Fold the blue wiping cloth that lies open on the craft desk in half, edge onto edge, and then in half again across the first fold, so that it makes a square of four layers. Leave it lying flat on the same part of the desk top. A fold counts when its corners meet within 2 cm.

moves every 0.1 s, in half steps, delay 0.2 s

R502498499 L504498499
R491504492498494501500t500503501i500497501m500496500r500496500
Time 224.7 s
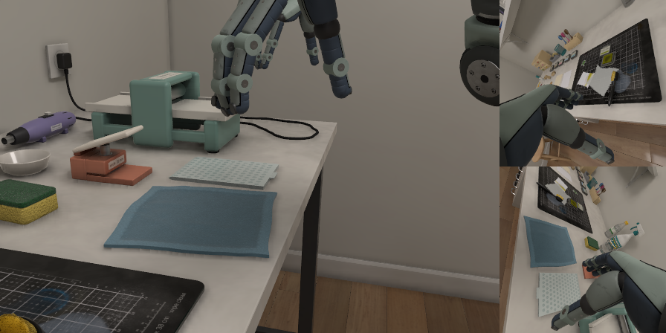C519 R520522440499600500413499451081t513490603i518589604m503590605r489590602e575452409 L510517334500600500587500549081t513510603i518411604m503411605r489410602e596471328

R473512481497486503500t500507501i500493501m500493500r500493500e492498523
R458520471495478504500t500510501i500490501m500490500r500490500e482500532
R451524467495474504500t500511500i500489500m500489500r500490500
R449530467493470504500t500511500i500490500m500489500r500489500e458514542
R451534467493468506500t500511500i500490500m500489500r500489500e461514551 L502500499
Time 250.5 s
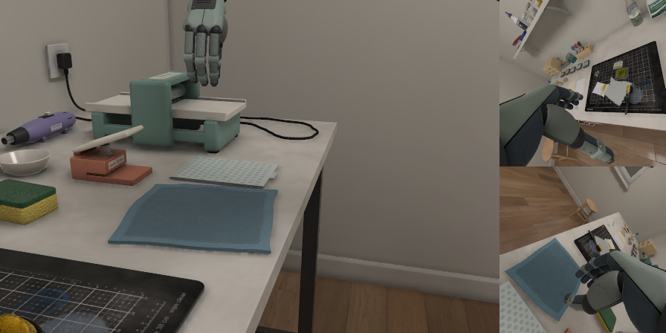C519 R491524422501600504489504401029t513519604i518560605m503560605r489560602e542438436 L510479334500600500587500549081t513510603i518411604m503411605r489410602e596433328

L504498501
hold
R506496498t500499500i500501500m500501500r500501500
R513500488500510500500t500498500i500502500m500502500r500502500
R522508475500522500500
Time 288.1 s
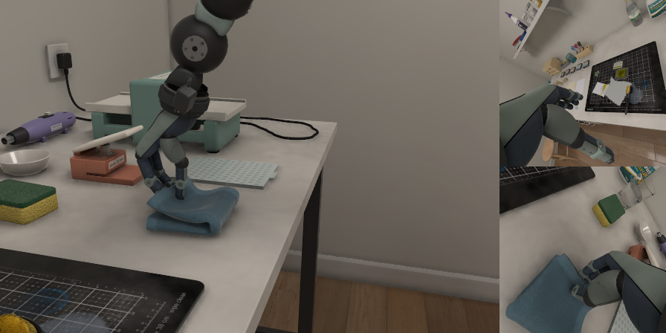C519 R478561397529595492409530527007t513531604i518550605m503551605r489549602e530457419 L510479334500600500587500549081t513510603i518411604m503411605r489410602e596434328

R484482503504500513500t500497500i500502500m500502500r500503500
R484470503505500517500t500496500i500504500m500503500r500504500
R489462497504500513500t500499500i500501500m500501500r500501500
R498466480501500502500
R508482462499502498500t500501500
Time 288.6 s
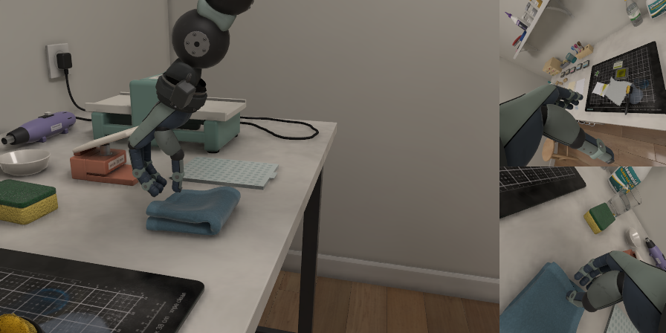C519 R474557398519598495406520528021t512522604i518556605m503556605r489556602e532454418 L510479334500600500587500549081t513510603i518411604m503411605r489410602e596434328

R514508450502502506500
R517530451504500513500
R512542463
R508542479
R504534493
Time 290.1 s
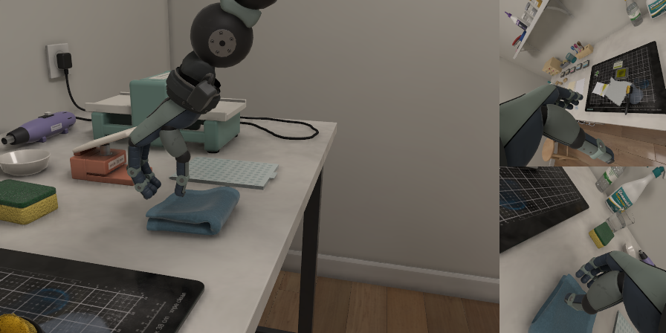C519 R478551388510599497403510520035t512516604i518564605m503564605r489564602e535447415 L510479334500600500587500549081t513510603i518411604m503411605r489410602e596434328

R560434547502474508500t500488500i500511500m500511500r500511500
R566444554502478506500t500488500i500511500m500511500r500511500
R568452555500480506500t500488500i500511500m500511500r500510500
R569460557499480504500t500490499i500508499m500511500r500511500
R566468554501482504500i500506499r500507500
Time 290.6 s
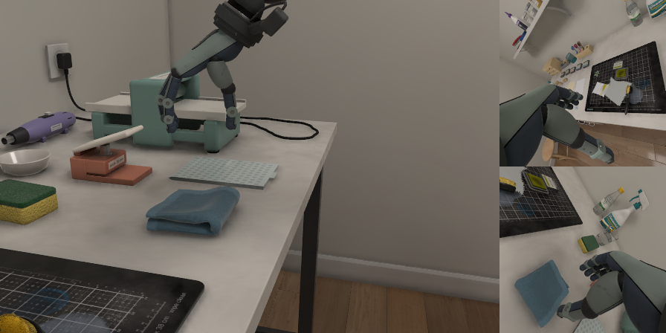C519 R491534400503600499400503498070t512498605i518581606m503581605r489581602e548431436 L510479334500600500587500549081t513510603i518411604m503411605r489410602e596434328

R554476542501488504500
R538484529501492502500
R520492513
hold
hold
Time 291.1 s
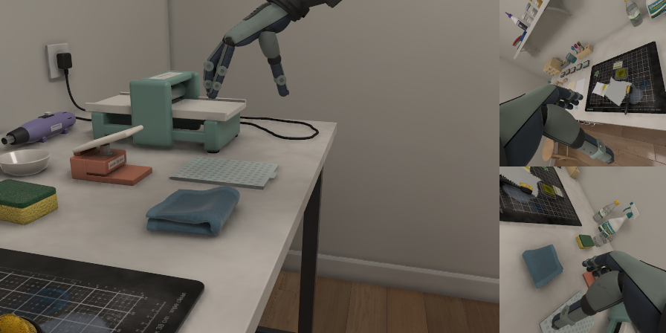C519 R504528412500600499401500486081t512490603i518588605m503590605r489590602e560427451 L510479334500600500587500549081t513510603i518411604m503411605r489410602e596434328

hold
hold
hold
hold
hold
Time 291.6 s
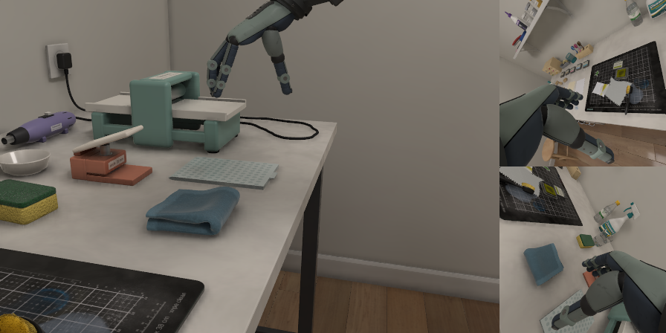C519 R504528412500600500401500486081t512490603i518588605m503590605r489590602e560427450 L510479334500600500587500549081t513510603i518411604m503411605r489410602e596434328

hold
hold
hold
hold
hold
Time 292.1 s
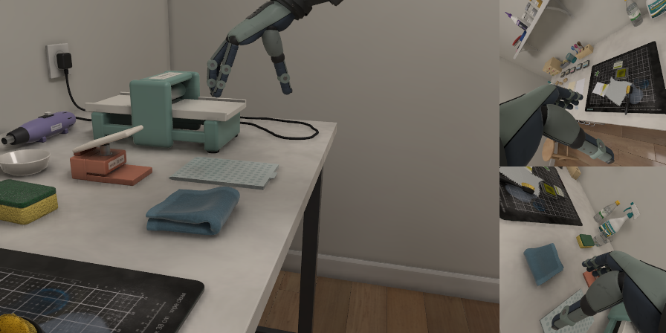C519 R504528412500600500401500486081t512490603i518588605m503590605r489590602e560427450 L510479334500600500587500549081t513510603i518411604m503411605r489410602e596434328

hold
hold
hold
hold
hold
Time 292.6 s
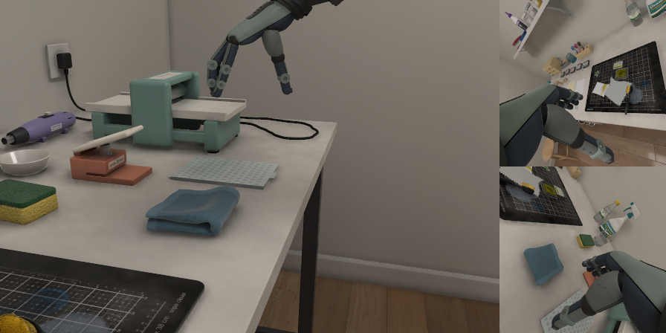C519 R504528412500600500401500486081t512490603i518588605m503590605r489590602e560427450 L510479334500600500587500549081t513510603i518411604m503411605r489410602e596434328

done
